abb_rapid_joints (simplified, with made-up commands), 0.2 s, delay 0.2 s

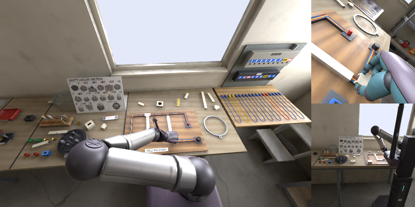R joints -82 66 -48 133 22 22 108, 321 17 906, 9 -10 -99, 12 -99 11, 11, tips 15 29 124, 15 65 125, 6 45 63, -10 43 56, -22 42 51. Torso joints 793. Base. Head -4 51. Camera 17 150 1673, 63 -5 -77, -7 -100 0
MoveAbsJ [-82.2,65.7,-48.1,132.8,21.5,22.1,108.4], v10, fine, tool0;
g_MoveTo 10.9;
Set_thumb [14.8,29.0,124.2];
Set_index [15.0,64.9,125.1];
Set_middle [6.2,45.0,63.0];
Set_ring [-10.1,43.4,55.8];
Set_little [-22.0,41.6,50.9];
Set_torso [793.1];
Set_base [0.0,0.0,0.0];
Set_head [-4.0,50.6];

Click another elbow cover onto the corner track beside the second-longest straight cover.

MoveAbsJ [-81.9,68.0,-46.5,132.1,22.4,20.7,109.2], v50, fine, tool0;
g_MoveTo 0.0;
Set_thumb [17.2,49.9,117.7];
Set_index [18.3,44.8,118.5];
Set_middle [6.1,45.0,63.0];
Set_ring [-10.3,43.7,55.6];
Set_little [-21.3,40.9,51.5];
